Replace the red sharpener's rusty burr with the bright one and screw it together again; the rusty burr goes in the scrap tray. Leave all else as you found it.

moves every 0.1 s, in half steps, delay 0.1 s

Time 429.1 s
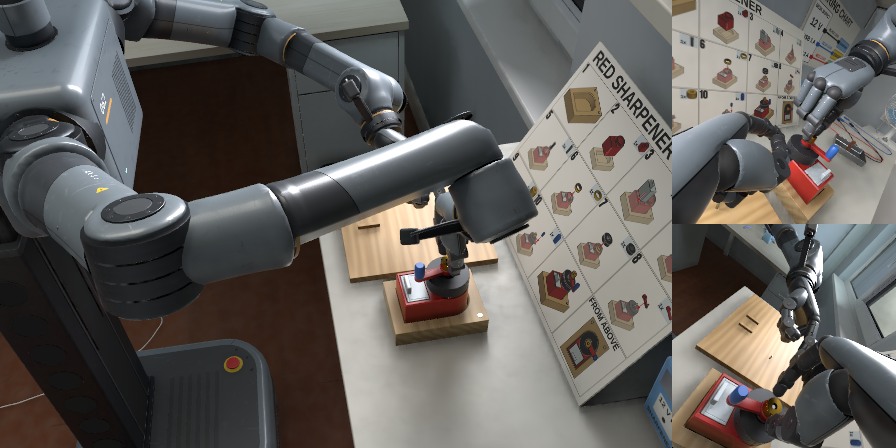C546 R528673399501600501484500599010t517528624i525565625m506544575r487540567e456609349 L511678423474547416404500530000t535423594i529391621m506460565r487463560e448665541

R499504503500464500500 L489510470
L491508476
R499500498 L494504483
hold
hold
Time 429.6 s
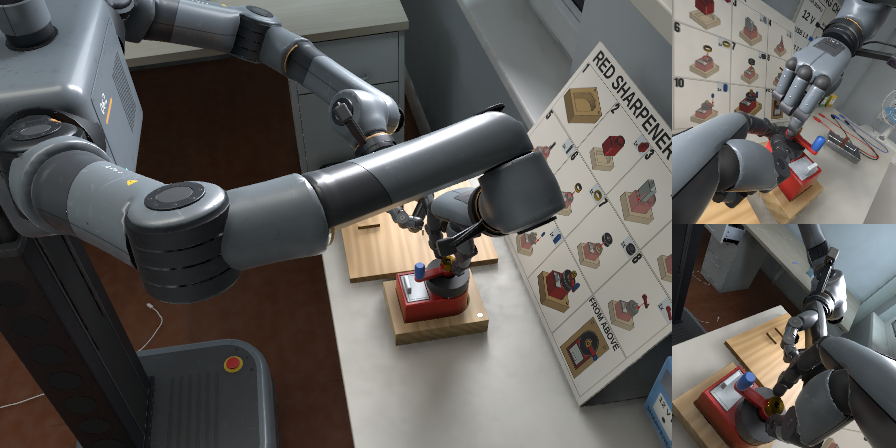C546 R528674400501600501463500593010t517528624i525565625m506544575r487540567e459610352 L509680416474547416404501530000t535423594i529391621m506460565r487463560e449665538

hold
hold
hold
R499498498500502500500t500507500i500494500
R500498500500504500500
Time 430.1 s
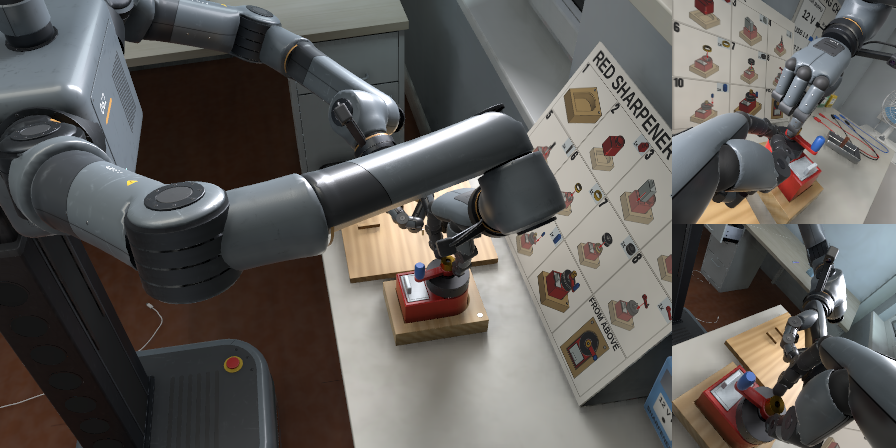C546 R528674400501600501464500593008t517530624i525563625m506544575r487540567e459610352 L509680417474547416404500529000t535423594i529391621m506460565r487463560e449665538

Rt500507500i499494500
R500500500498508501500t501507498i500494498m500500499r500500499
R499500498498542501500t502516494i499485494m500500497r500500497
R501500496500578500500t503524491i498478490e446476456
R499500496502596499500t504524490i498477489m500500497r500500497
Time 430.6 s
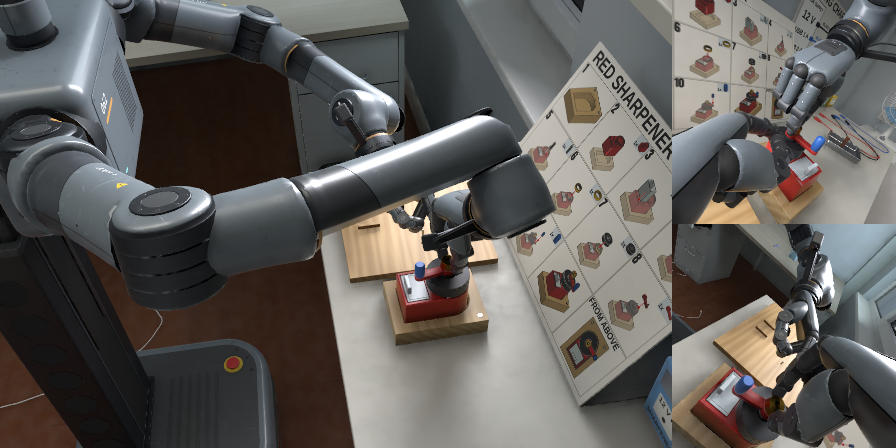C546 R528674399500600499495501600002t514533624i525560625m506544573r487540565e453607347 L509681417474547416404500529000t535423594i529391621m506460565r487463560e449665538

R498500494502602499500m500500497r500500497
R499498496502594499500t507523491i498478490m500500497r500500497
R499498498501580497500t508523491m500500497r500500497
R498498501499572498500
R498498501500568500500t509523491m500500497r500500497
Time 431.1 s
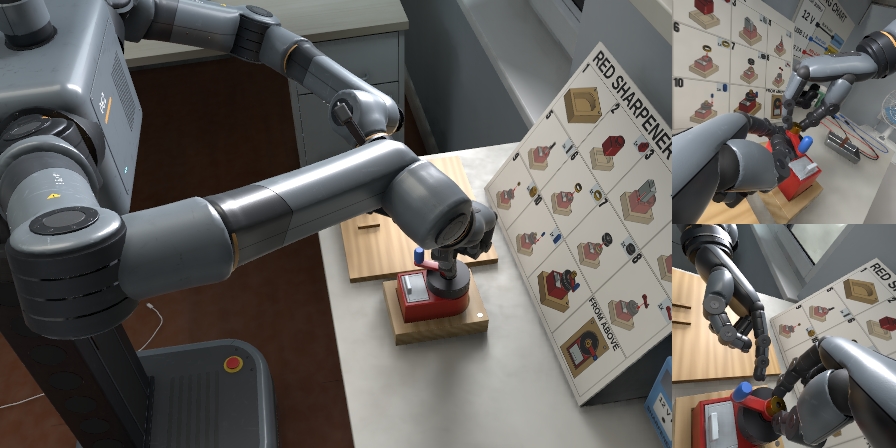C546 R528675398499600500570501572001t512534623i525559625m506544568r487540560e438603338 L509680417474547416404500529000t535423594i529391621m506460565r487463560e449665538

R498498501501564497500
R496498501501562497500m500500497r500501498e488498496
R497498503501546497500
R501498502501522497500
R500500500500506500500t509523491m500501498r500501499 Li500499499
